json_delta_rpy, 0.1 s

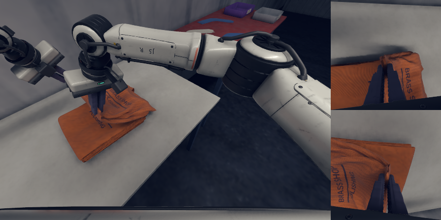R 426 235 213, 3 38 -93, -67 69 26, 8. L 577 386 213, 47 -3 -88, 65 -66 37, 8. Base. Head 0 52. Camera 146 0 564, 62 0 -78, 0 -100 0

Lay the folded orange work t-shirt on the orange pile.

{"right": {"position": {"x": -1.8, "y": 2.0, "z": -3.3}, "rotation": {"roll": 0.4, "pitch": 0.2, "yaw": 0.2}, "grip": 0.03}, "left": {"position": {"x": -2.1, "y": 2.1, "z": -3.3}, "grip": 0.05}}
